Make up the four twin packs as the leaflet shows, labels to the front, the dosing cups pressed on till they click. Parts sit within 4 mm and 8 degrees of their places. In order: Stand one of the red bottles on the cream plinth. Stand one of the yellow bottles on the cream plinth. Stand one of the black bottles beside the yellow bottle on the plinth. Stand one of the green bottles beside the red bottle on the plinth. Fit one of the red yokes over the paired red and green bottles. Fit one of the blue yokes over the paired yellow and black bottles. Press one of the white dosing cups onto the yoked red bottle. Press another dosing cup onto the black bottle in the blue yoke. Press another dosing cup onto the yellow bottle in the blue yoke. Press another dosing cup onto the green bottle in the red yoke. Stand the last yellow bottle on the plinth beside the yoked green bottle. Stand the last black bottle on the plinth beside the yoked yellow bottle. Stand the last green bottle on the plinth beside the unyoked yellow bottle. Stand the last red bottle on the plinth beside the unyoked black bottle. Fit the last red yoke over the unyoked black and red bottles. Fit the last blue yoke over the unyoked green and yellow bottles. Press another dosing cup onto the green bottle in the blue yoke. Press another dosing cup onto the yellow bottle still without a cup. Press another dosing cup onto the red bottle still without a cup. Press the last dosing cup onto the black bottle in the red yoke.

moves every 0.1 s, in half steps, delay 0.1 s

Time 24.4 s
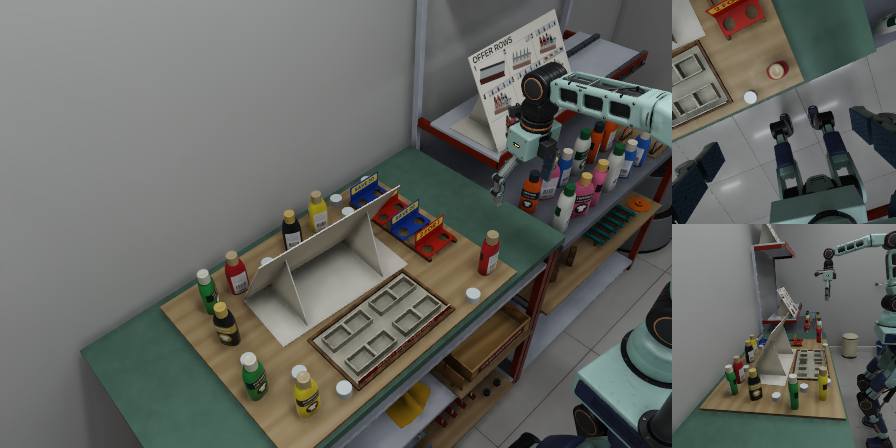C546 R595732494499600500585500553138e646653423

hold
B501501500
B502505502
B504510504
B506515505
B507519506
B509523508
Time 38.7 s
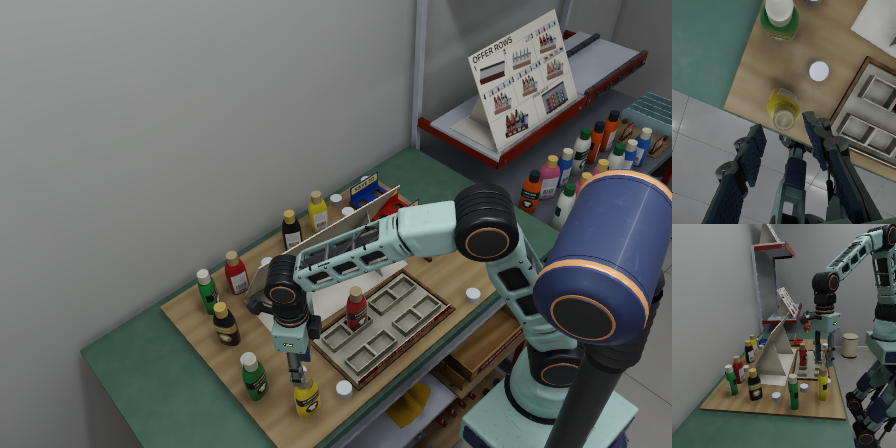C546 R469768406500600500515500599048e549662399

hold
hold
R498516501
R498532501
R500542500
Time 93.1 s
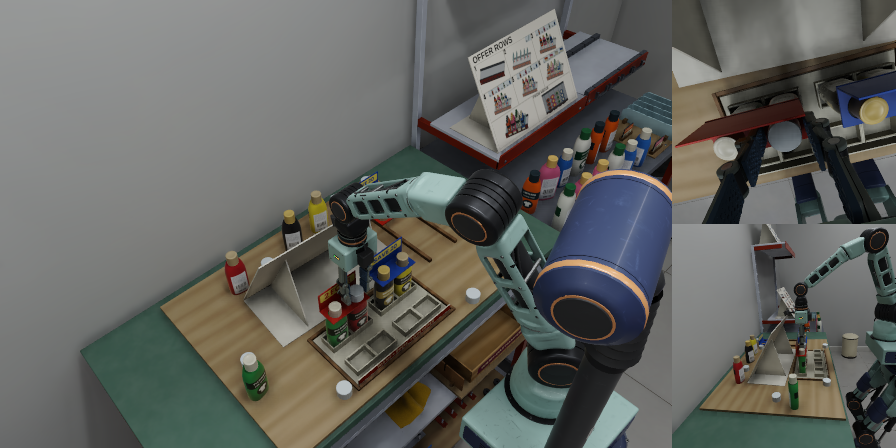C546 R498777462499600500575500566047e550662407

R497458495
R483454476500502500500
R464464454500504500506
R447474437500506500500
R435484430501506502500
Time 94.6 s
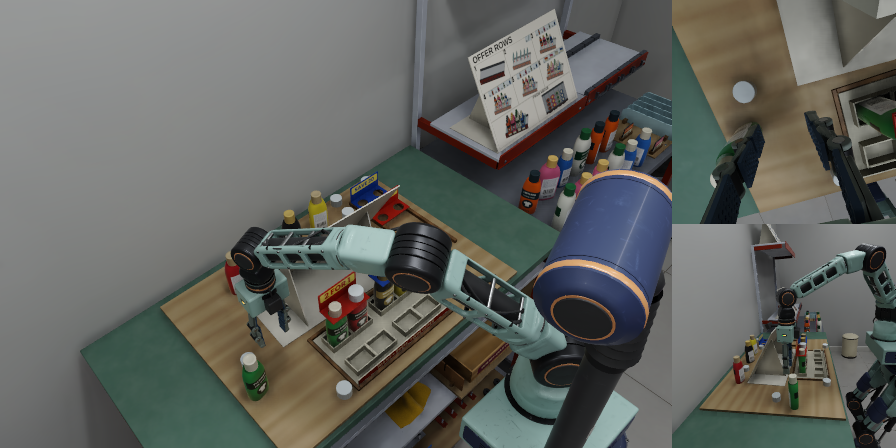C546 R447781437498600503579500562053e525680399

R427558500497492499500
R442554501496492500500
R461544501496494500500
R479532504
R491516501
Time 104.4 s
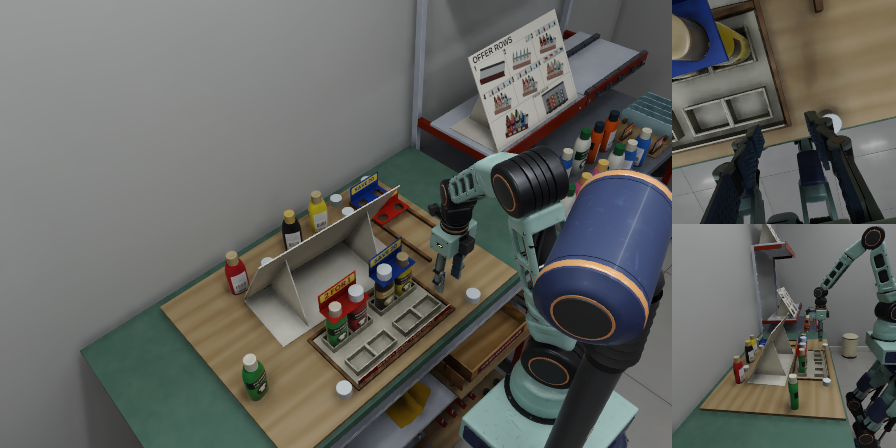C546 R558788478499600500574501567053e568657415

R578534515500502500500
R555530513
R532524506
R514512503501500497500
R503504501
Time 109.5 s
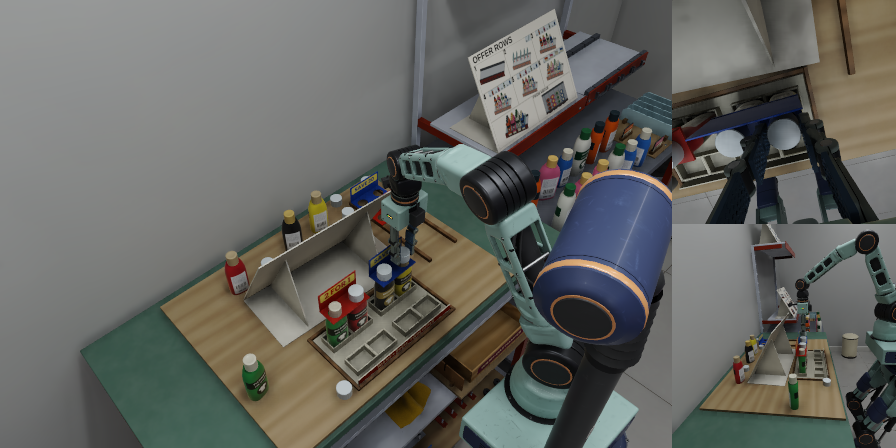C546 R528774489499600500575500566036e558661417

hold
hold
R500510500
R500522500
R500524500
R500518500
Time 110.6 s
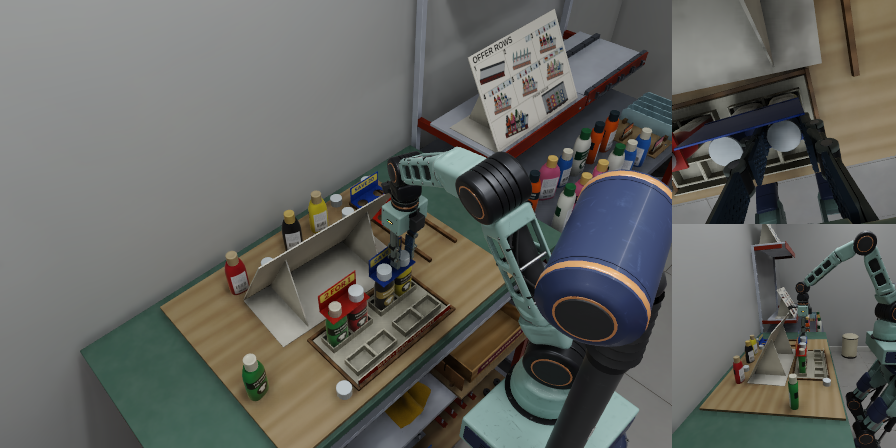C546 R528778489499600501575500566036e556662419

R500496500
R502488499
R502484499
hold
hold
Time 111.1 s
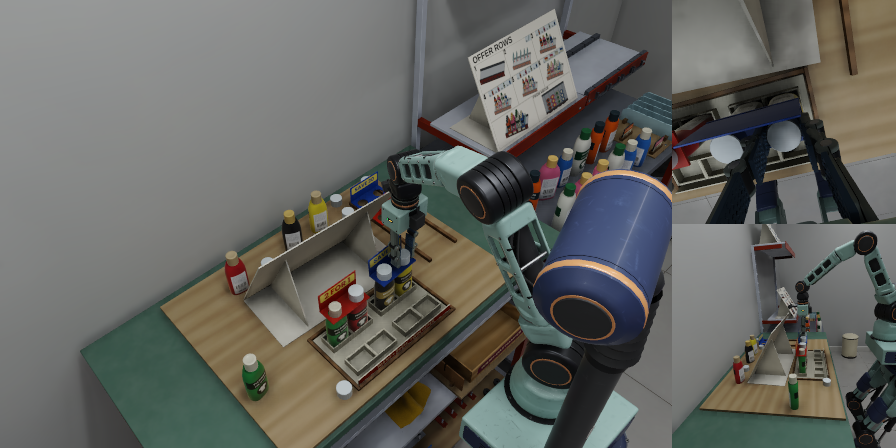C546 R528776489499600501575500566036e557662418

hold
R500504500
R500512500500500500511
R500510500
hold
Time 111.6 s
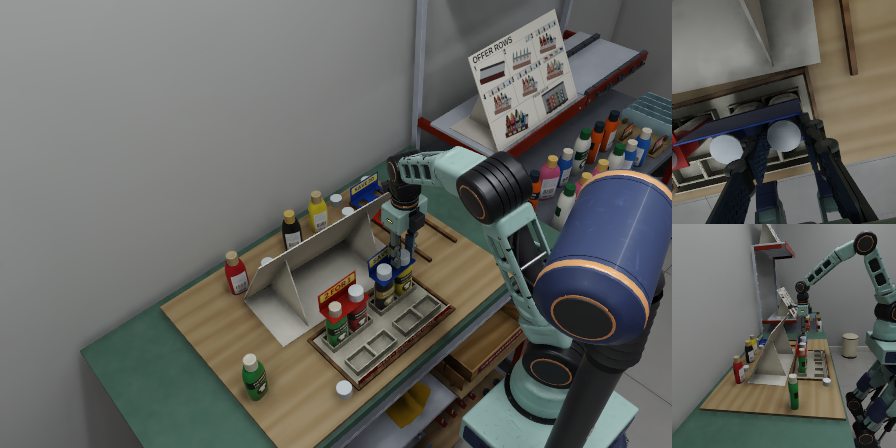C546 R528777489499600501575500566037e556662418

hold
hold
hold
R499474498e503496489
R497444499500496500506
R488414496499480498500
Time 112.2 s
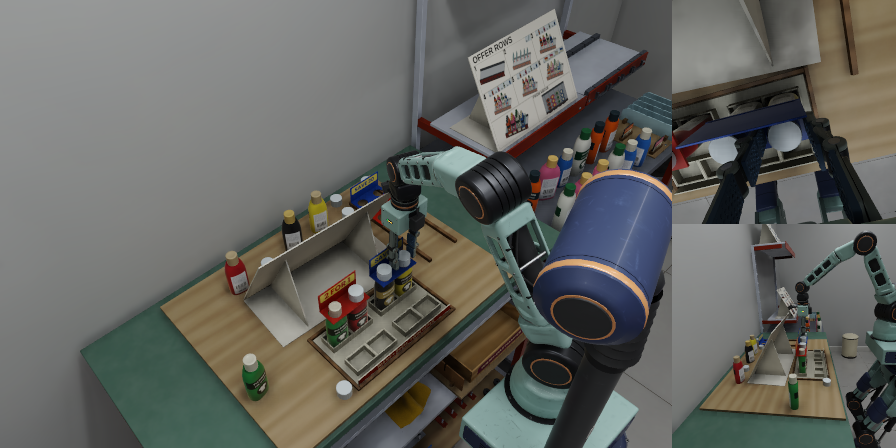C546 R528776489499600500575500566047e556662417

R480396494496464498500
R465390496495446496500
R452396499497434495500
R439410507499428494500
R431426514499428494500
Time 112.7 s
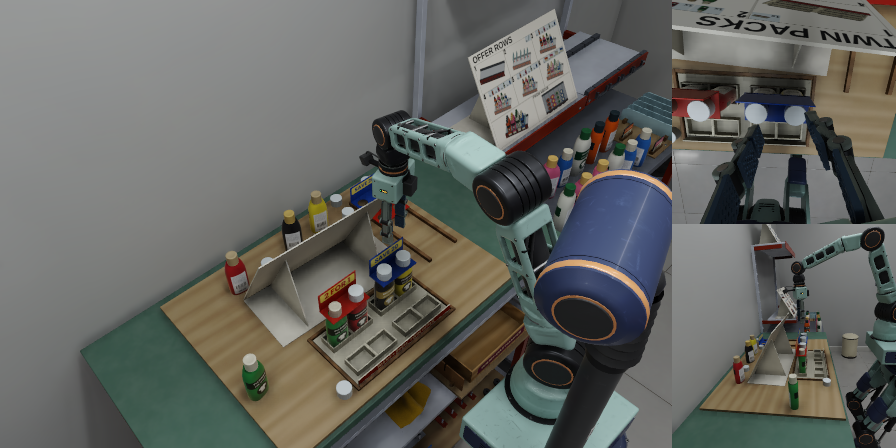C546 R520749488502600499545500589053e562659414

R421444525497428495500
R417458533499426494500
R410476537500424496500
R408494538501428497500
R409516540502428496500
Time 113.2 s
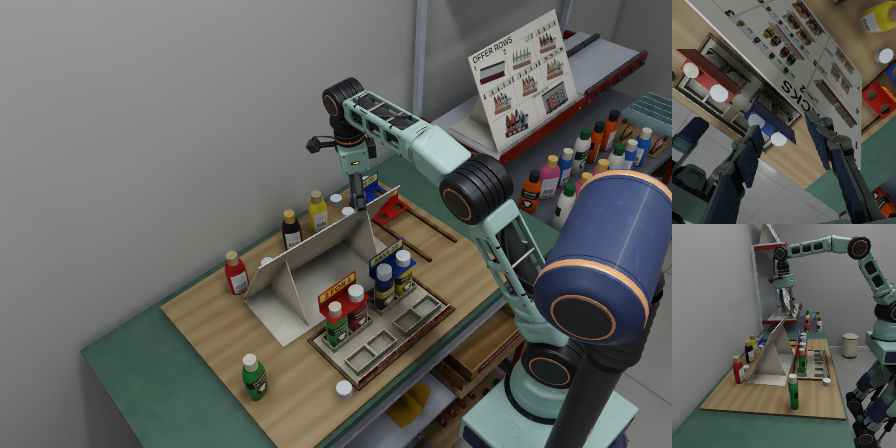C546 R499734494507600502478500598053e549668424

R410534537502426496500
R413554530502426496500e445568532
R417568525505426497500e450562522
R421580521508428497500
R422588518508426497500
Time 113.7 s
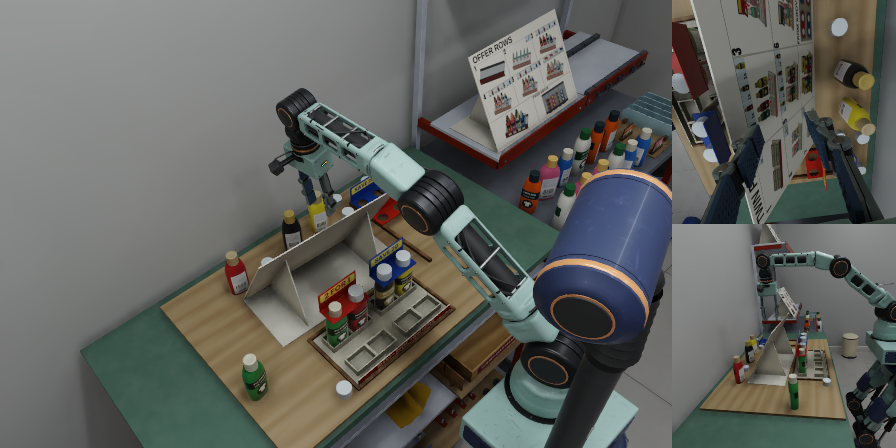C546 R476744503508599509422501562053e533686436

R422596515511426498500
R421600513513426499500
R424600510514426500500
R425598509515428502500
R430596508515432505500
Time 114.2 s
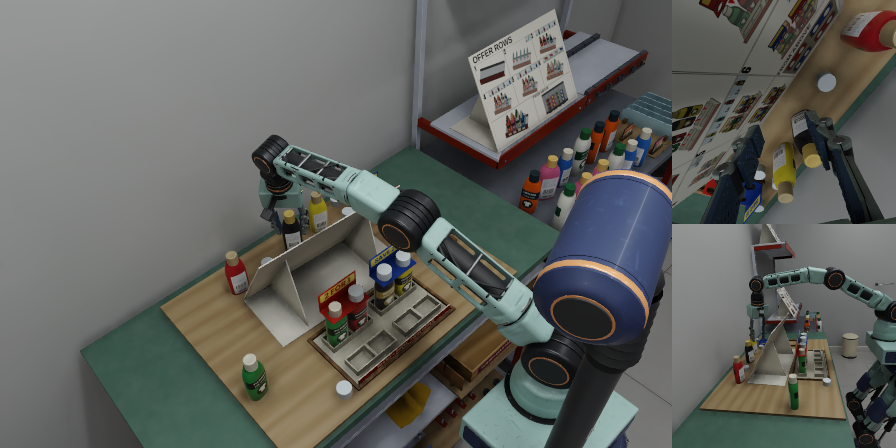C546 R456768507500598522400500500053e525698437

R436590507513440506500
R450580510511452507500
R460570511509464506500
R473556510505478504500
R484542508504488502500
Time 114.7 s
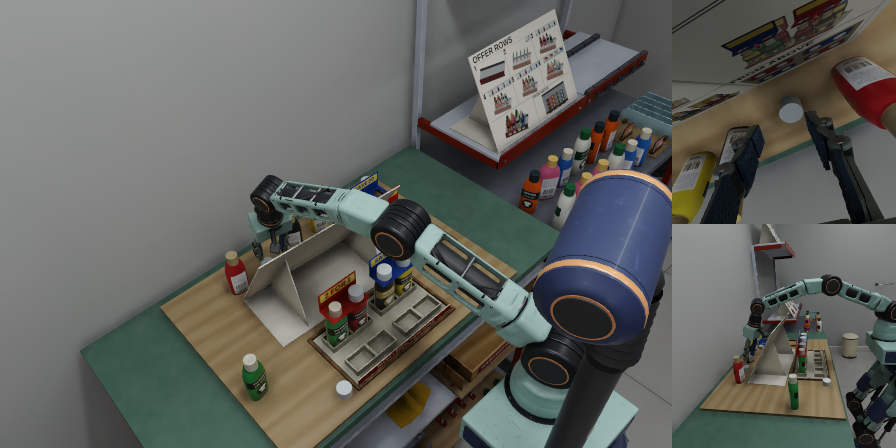C546 R441790509484595529412500452053e522705439

R491522505
hold
hold
hold
R499514506
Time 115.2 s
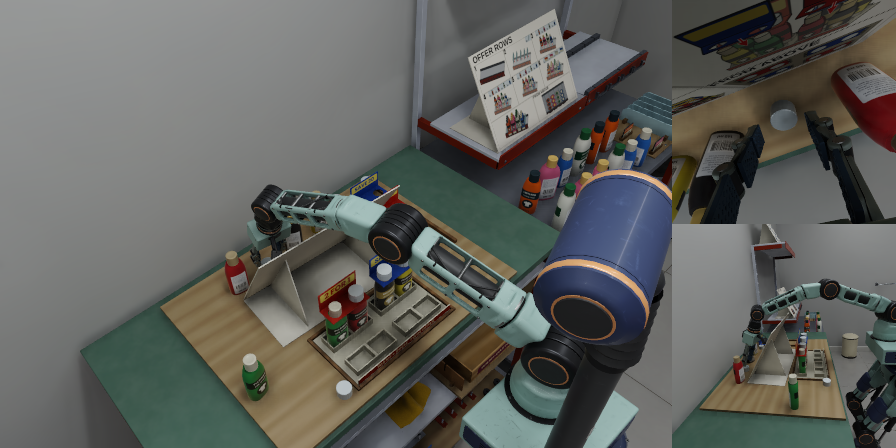C546 R439796510482594529415500448053e521709440

R496528509
R494540513
R493538511
R494532509
R495522508
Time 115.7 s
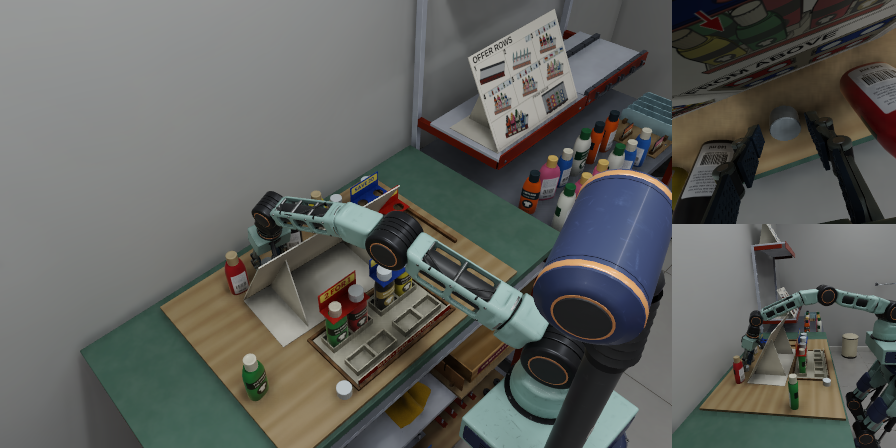C546 R438804513482594529415500448053e519716443

R498512504
hold
hold
hold
R500500500498500501460
R500500500498500501460
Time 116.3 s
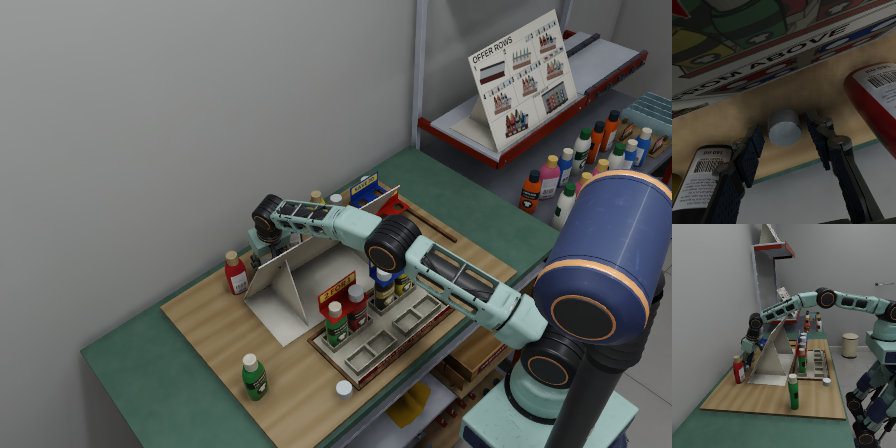C546 R437806514482594529415500448053e519719443

R500500500500500500460
R500500500500500500460
R500500500500500500490
R500500500500500500490
R500496500500500500490
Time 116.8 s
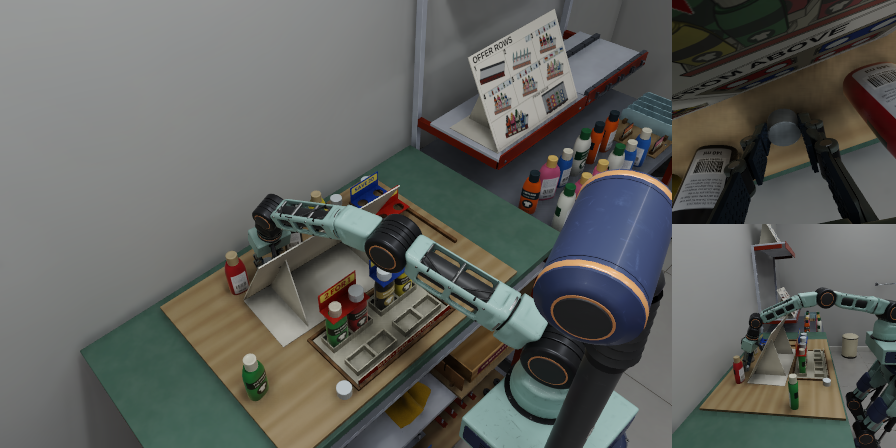C546 R437806514481594529415499448036e519719444

R500476500
R504450495
R513424483
R522408470499502498500e518416468
R530404461e522410460
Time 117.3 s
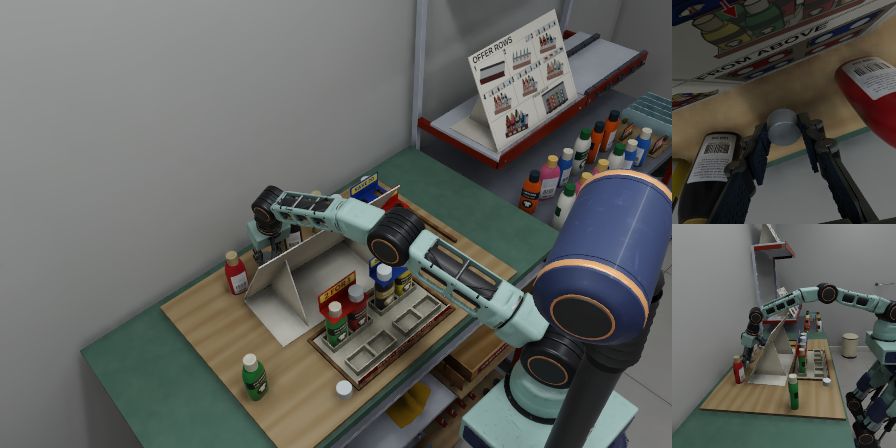C546 R438796512481594529415499448035e521711442

R534408453
R539414452
R538412451
R539412452500500500500
R538412451503500501500
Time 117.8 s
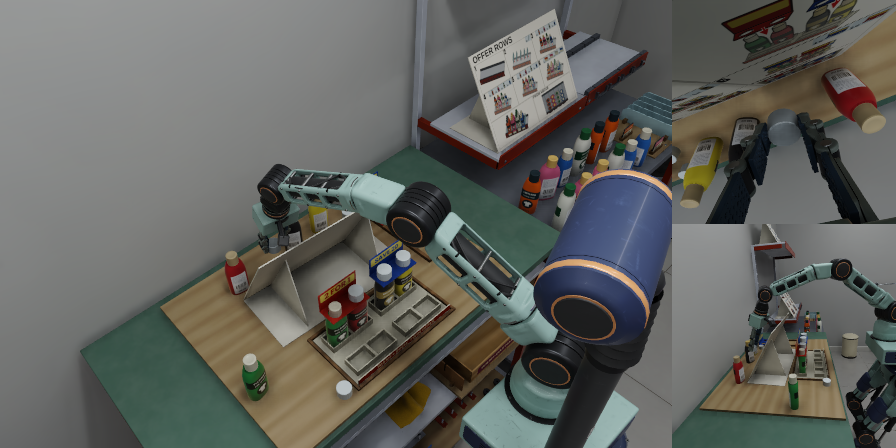C546 R447772500481594529414499448035e530686431

R539414452503500501500
R539414452506500501500
R541412451506498501500
R543416448506498501500
R547424443504498502500
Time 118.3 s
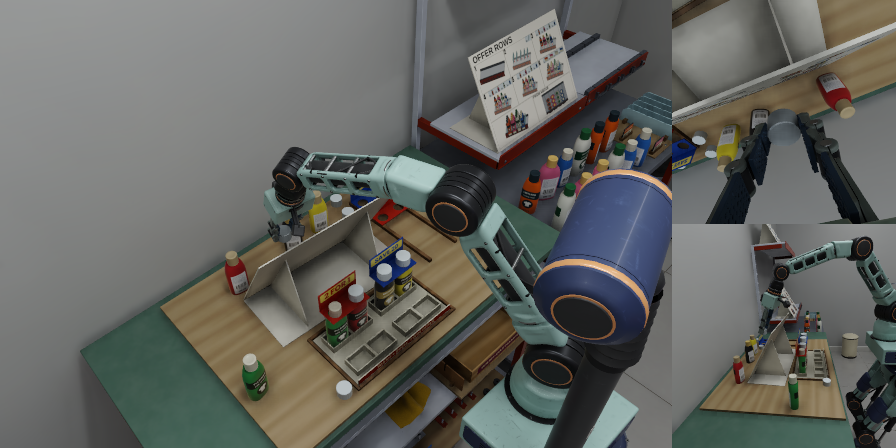C546 R458748487479592533415499447035e546667418

R552436435504500502500
R555464429
R556496428498500497500
R555530429495500496500
R551554431492500495500
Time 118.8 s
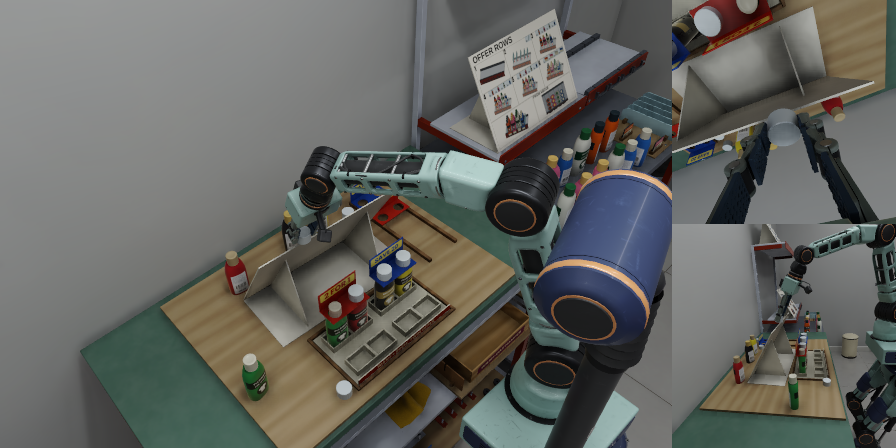C546 R472735469477590536415499447035e566656405

R547572438491502494500
R542578446493502493500
R534582453494500494500
R525576464494500499500
R516558481
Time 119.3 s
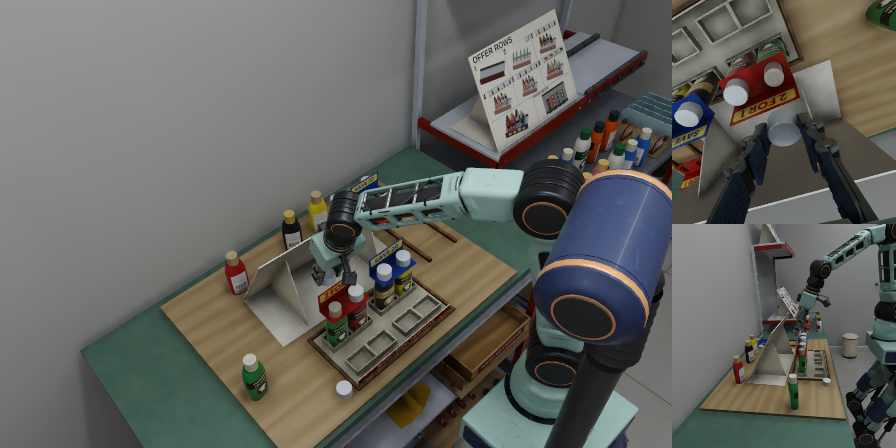C546 R484754453481593531415500447035e572654401

R508542490
R502522496499500498500
hold
hold
hold
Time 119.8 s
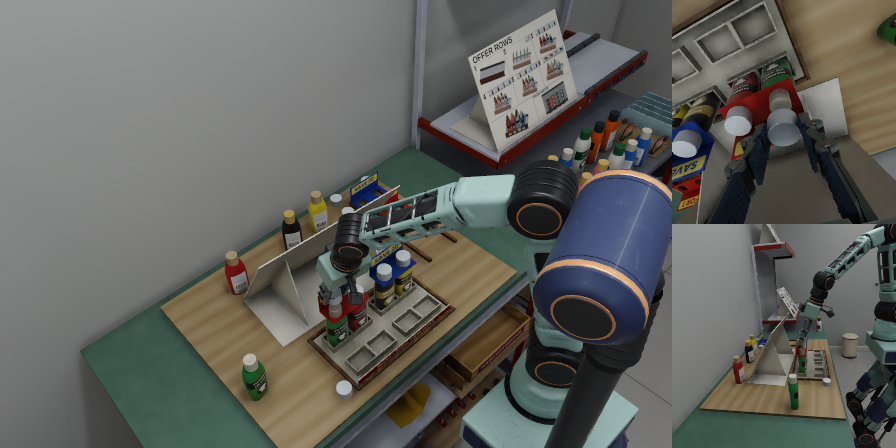C546 R486764450481594529415499448035e570654402

hold
R500514500
R500528500
R500536500e480506498
R502534499
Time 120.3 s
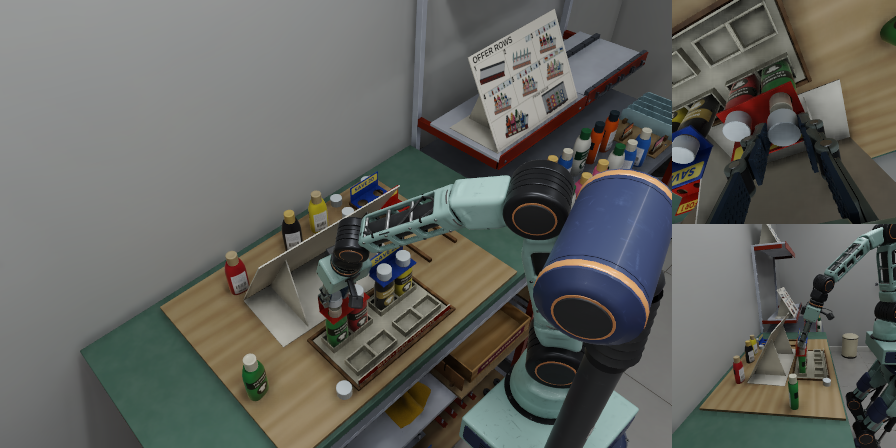C546 R486767450481594529415499448035e569655402

R499526498500500500500
R501520502
R500512500
hold
hold
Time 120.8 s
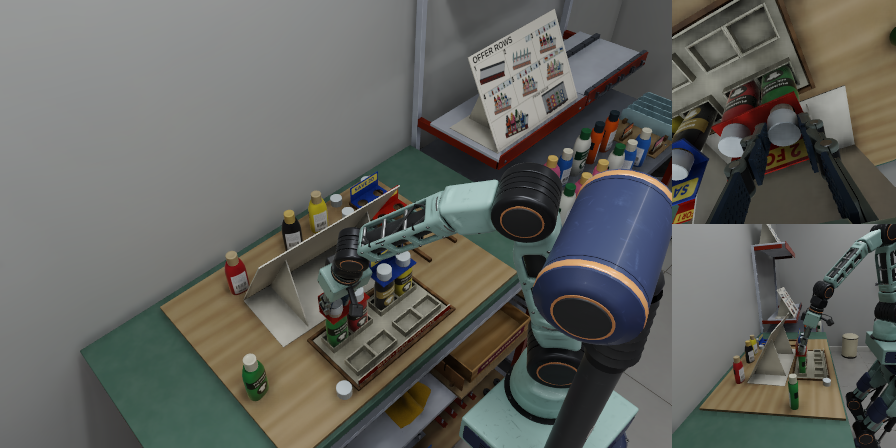C546 R486773450482594529415500448035e565656402

hold
R500510500
R500522500
R500524500
R500518500
R500522500
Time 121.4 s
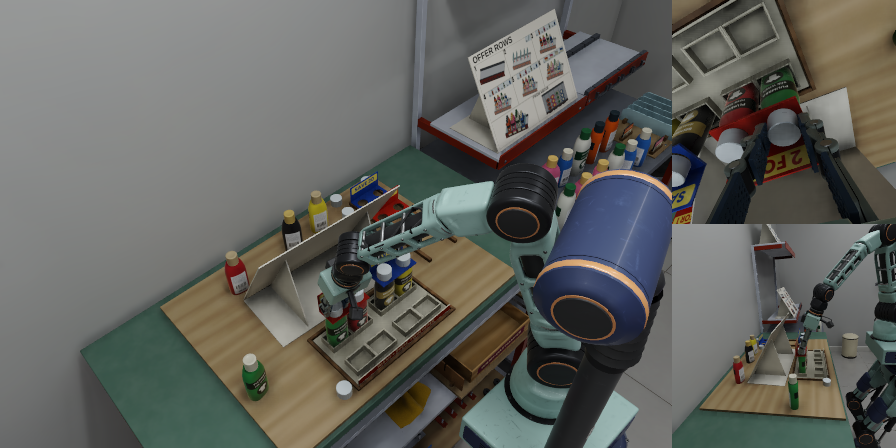C546 R486776450481594529415499448035e563656403

R500524500
R500524500
R500522500
R502512499
R502502499
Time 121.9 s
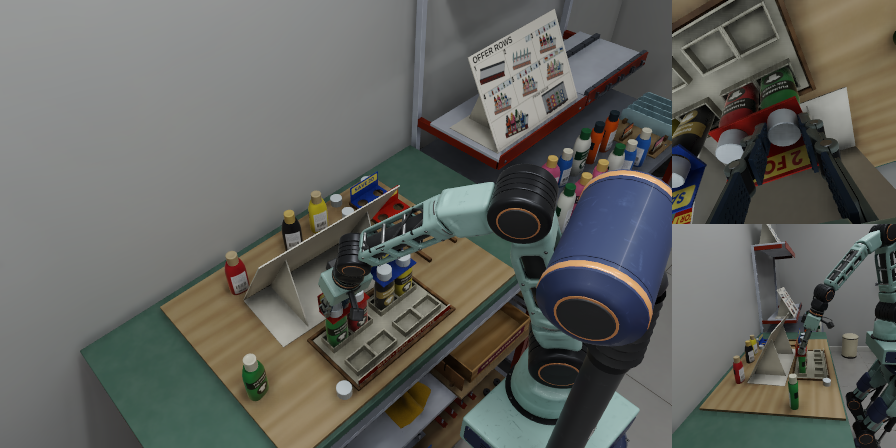C546 R486776450481593530415499448035e563656403

R502496499
R500492500
R500492500
hold
hold
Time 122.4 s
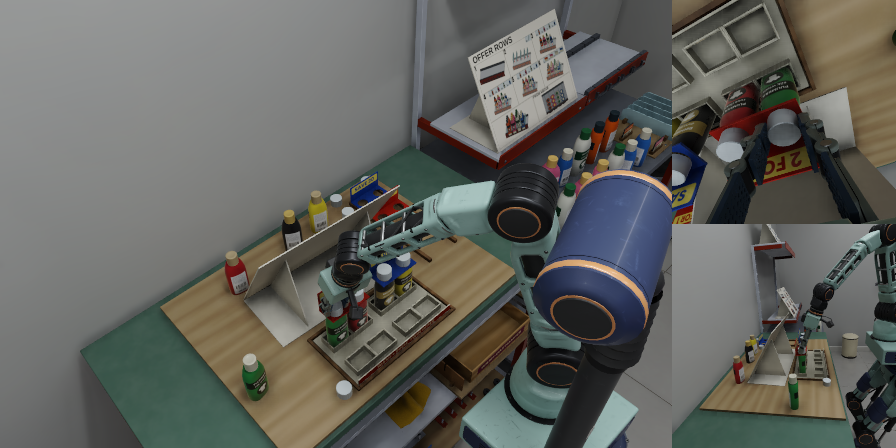C546 R486775450481594529415499448035e564656403

R500482500
R500466500
R502458499
R502458499
R499462498
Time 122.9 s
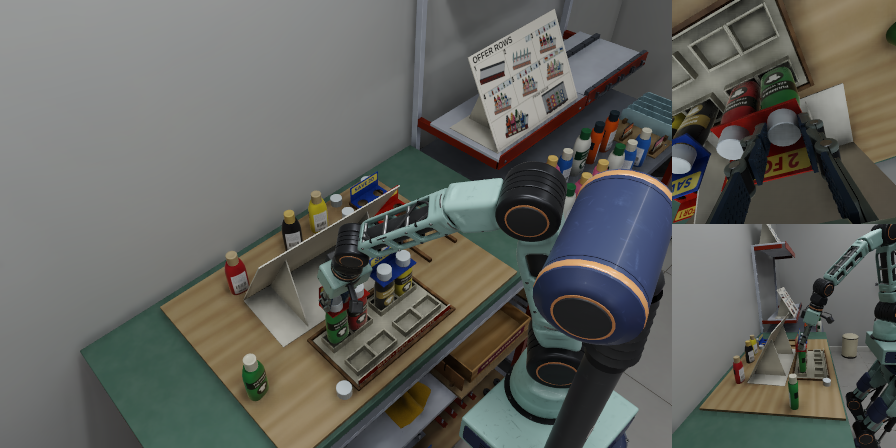C546 R487770450482594529415499448035e567655402

R497468499
R500482500
hold
hold
R500512500
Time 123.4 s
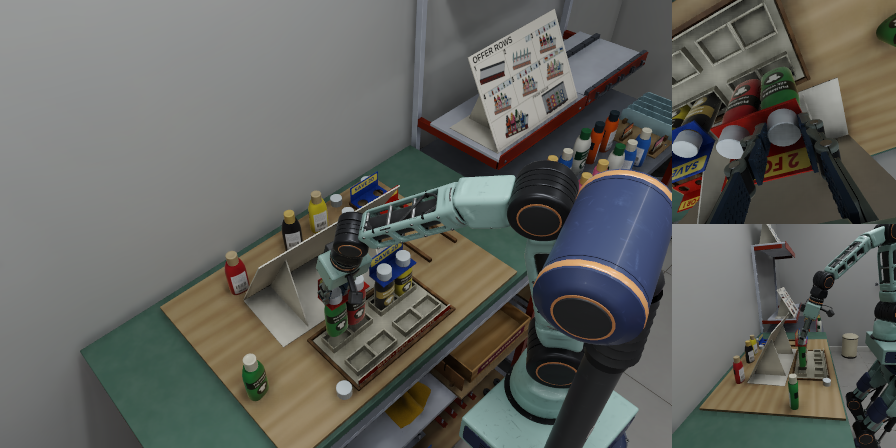C546 R486763450482594529415499448035e570654401

R500528500
R500534500
R500530500
R500526500
R502520499
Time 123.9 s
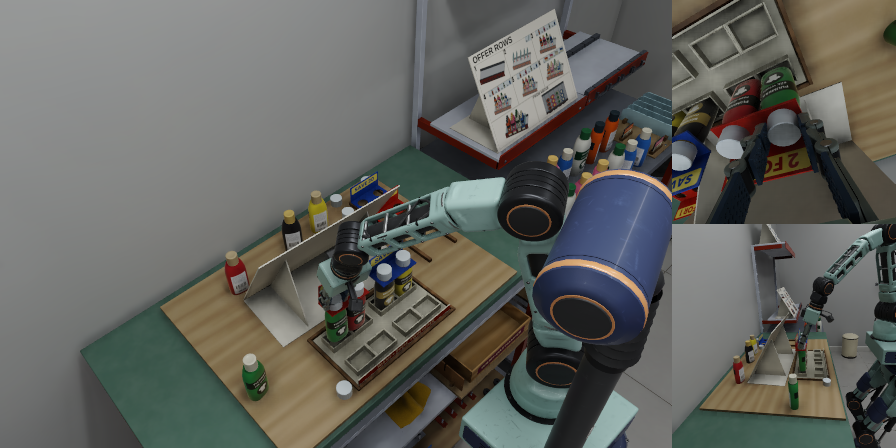C546 R486770450481594529415499448035e567655402

R502512499
hold
hold
R502492499
R502478499
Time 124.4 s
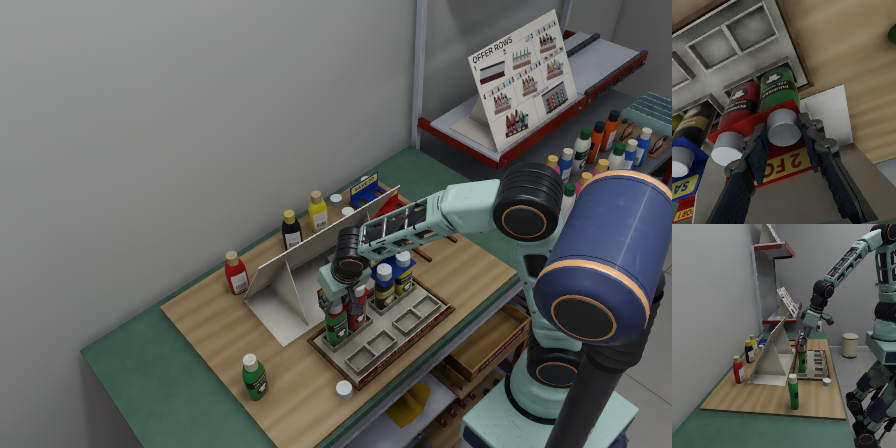C546 R486772450481594530415500448035e565656403

R500466500
R500462500
R498466501
R500476500
R500486500502500499500
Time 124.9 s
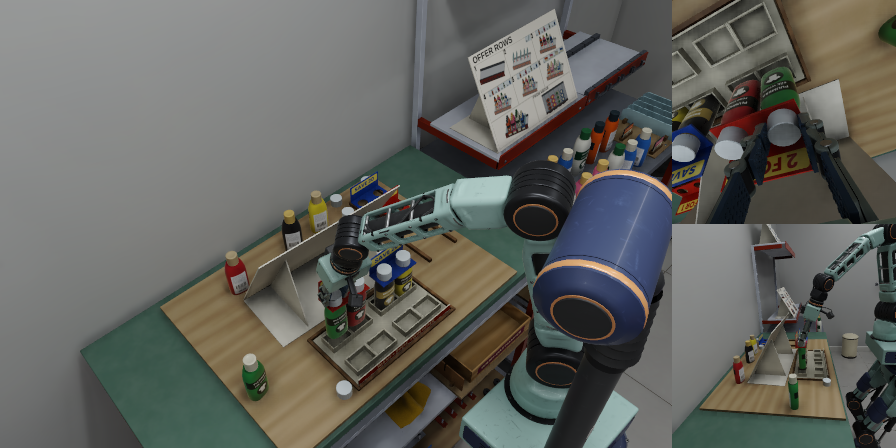C546 R486765450481594529415499448035e569655402

hold
hold
hold
R500514500
R502528499
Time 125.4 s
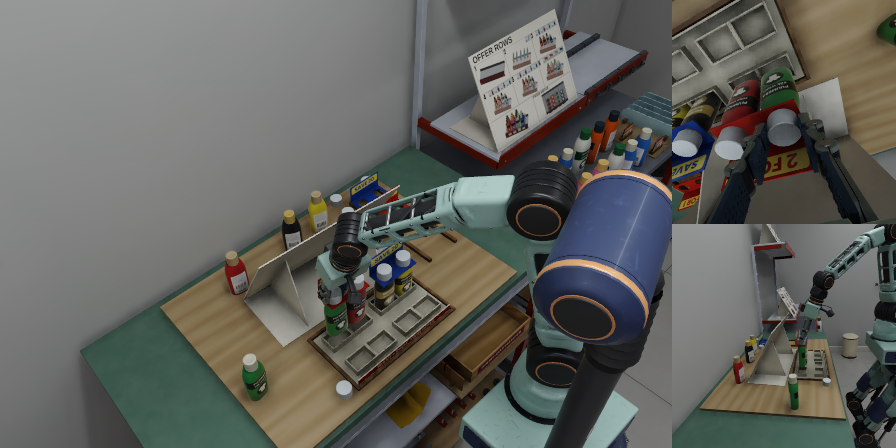C546 R486763450482594529415500448035e570654401

R502534499
R502530499
R500526500
R500520500
R500512500
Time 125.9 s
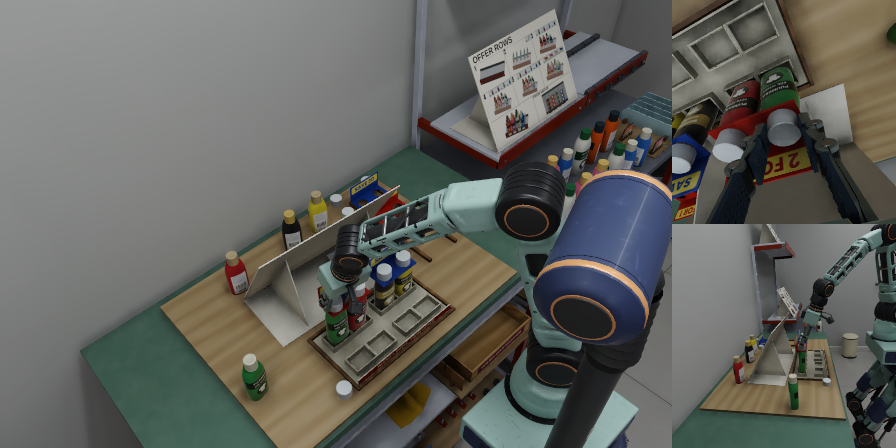C546 R486771450482594530415500448035e566656403

hold
R503506501
hold
R502504499
R502494499
R503480501
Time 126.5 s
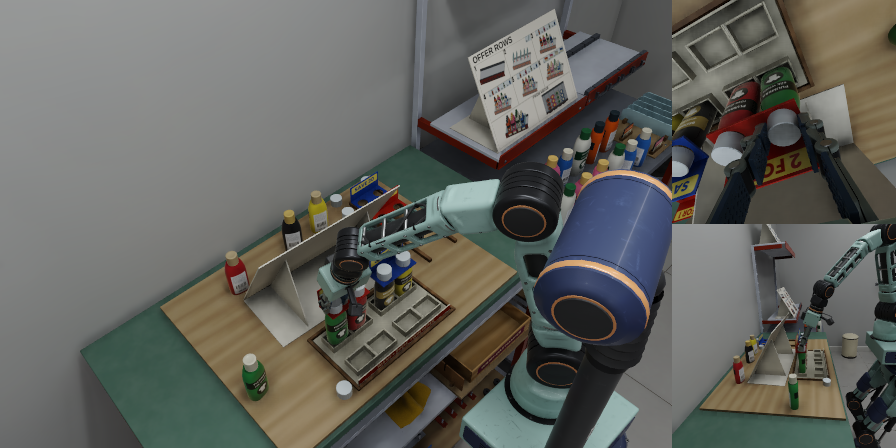C546 R486772450482594530415500448035e565656403

R501466502
R500462500
R499466498
R499476498
R500486500
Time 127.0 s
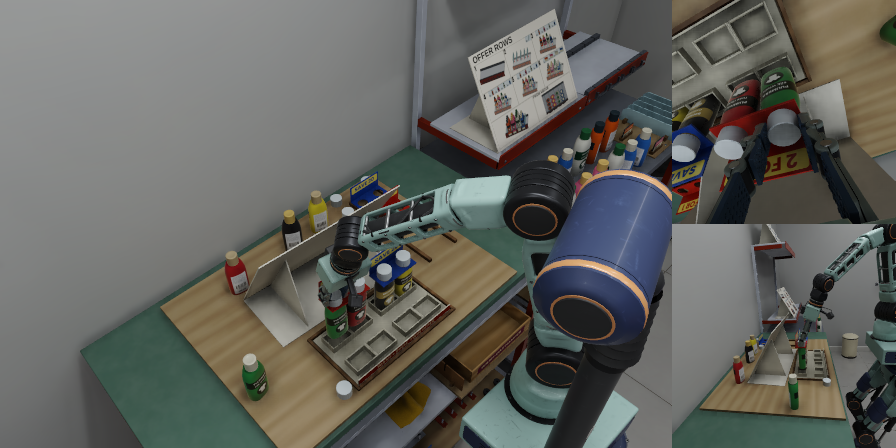C546 R486765450482594529415500448035e569655402

R500492500
hold
hold
hold
R500512500
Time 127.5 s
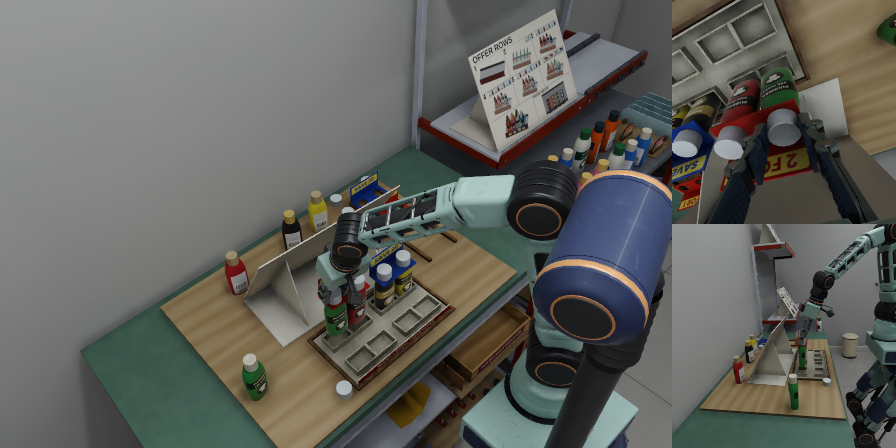C546 R486763450482594529415500448035e570654402

R500528500
R502534499
R502532499
R502524499
R500518500
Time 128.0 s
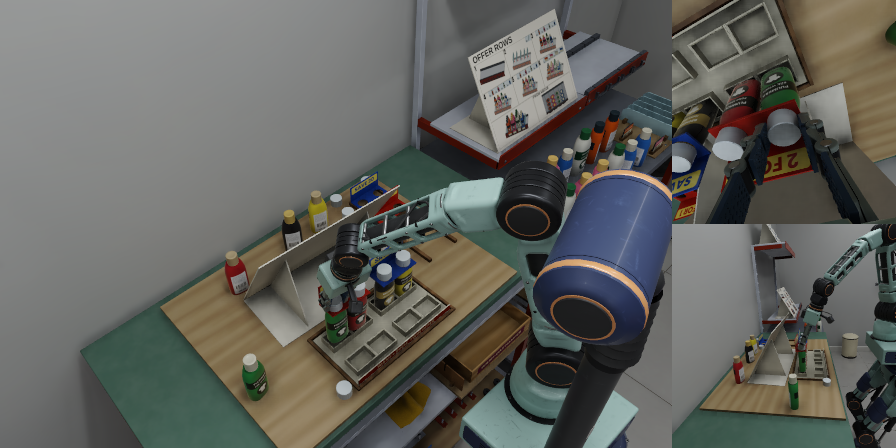C546 R486771450482594530415500448035e567655403

R500512500
hold
hold
R503492501
R503478501
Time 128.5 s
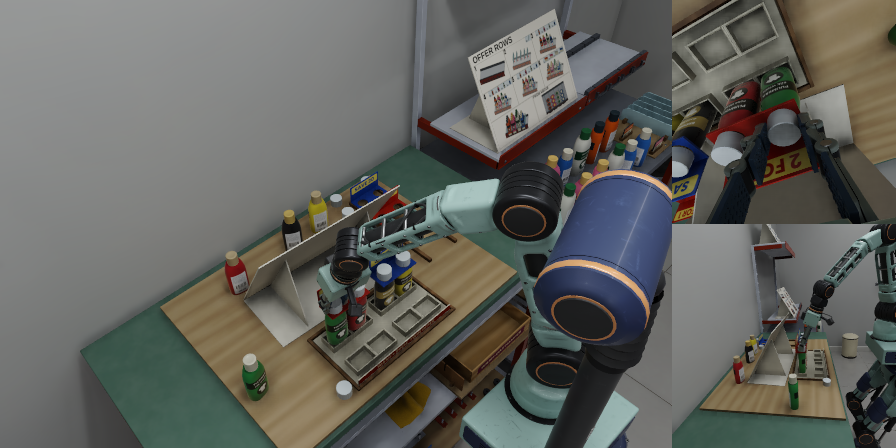C546 R486772450482594530415500448035e565656403

R500466500
R500462500
R498468501
R500476500
R500486500
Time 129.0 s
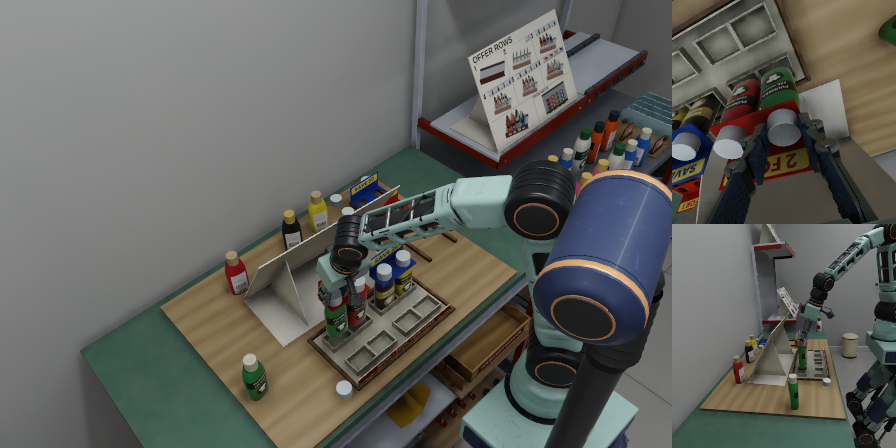C546 R486765450482594529415500448035e569655402

hold
hold
R504504502
R506512506
R506520506
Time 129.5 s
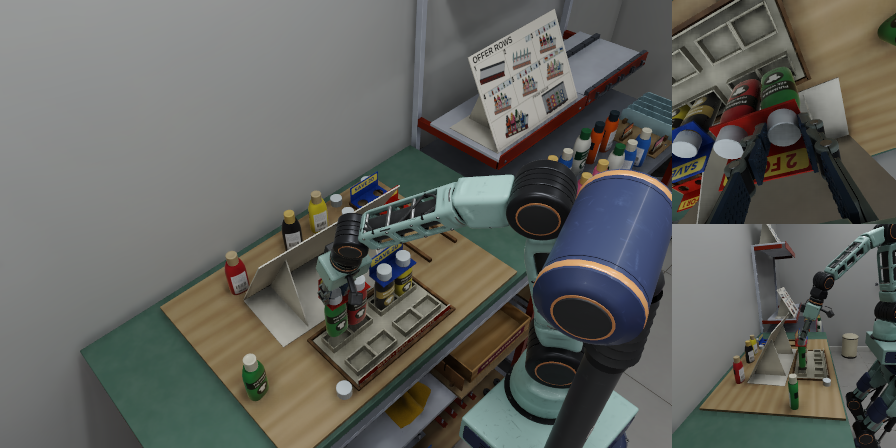C546 R487764451482594529415500448035e570654402

R505524504
R504522502
R503514501
R498506497e490502495
R497502495
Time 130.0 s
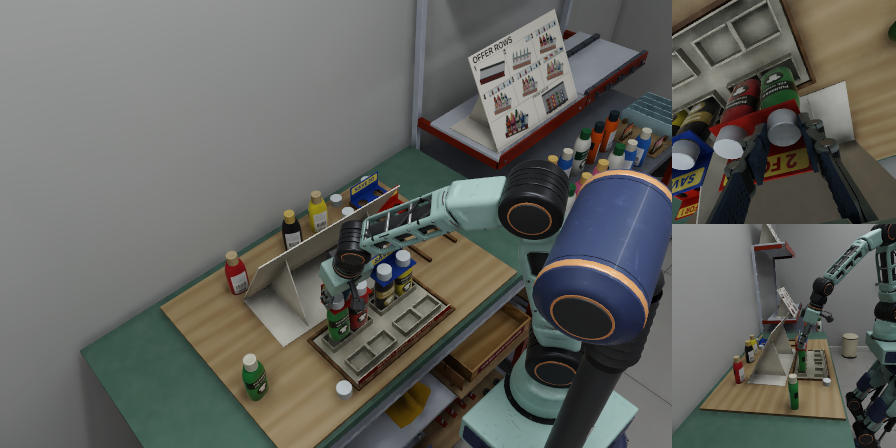C546 R487770451482594529415500448035e567655403

R494502494
R495504496
R496506498
R498508497
R499508498
